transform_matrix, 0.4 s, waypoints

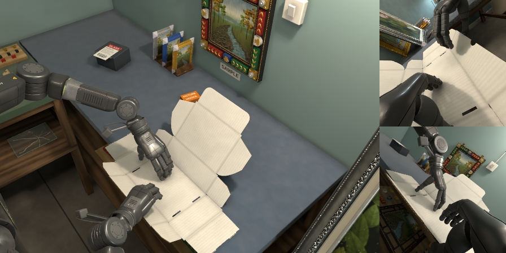R 381 -52 51, 40 20 -90, 80 41 44, 47, tips 15 13 125, 21 75 125, 4 76 125, -12 76 122, -27 78 109. L 491 74 14, 1 -3 -100, -8 100 -4, 96, tips 15 14 122, 21 -106 124, 4 -105 125, -13 -107 122, -28 -104 102. Base. Camera 131 -576 928, 45 55 -70, 78 -63 0
right matrix: -0.454 0.799 0.395 0.381 0.891 0.408 0.199 -0.052 -0.002 0.442 -0.897 0.051; gripper: 0.047; thumb: 0.015 0.013 0.125; index: 0.021 0.075 0.125; middle: 0.004 0.076 0.125; ring: -0.012 0.076 0.122; little: -0.027 0.078 0.109
left matrix: -0.997 -0.080 0.015 0.491 -0.081 0.996 -0.035 0.074 -0.012 -0.036 -0.999 0.014; gripper: 0.096; thumb: 0.015 0.014 0.122; index: 0.021 -0.106 0.124; middle: 0.004 -0.105 0.125; ring: -0.013 -0.107 0.122; little: -0.028 -0.104 0.102
base: 0.000 0.000 0.000

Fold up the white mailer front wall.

right matrix: -0.305 0.924 0.229 0.431 0.952 0.296 0.074 -0.054 0.001 0.241 -0.971 0.076; gripper: 0.032; thumb: 0.015 0.022 0.124; index: 0.021 0.076 0.125
left matrix: -0.997 -0.077 0.006 0.489 -0.077 0.997 -0.025 0.076 -0.004 -0.025 -1.000 0.005; thumb: 0.015 0.011 0.123; index: 0.021 -0.105 0.125; middle: 0.004 -0.108 0.126
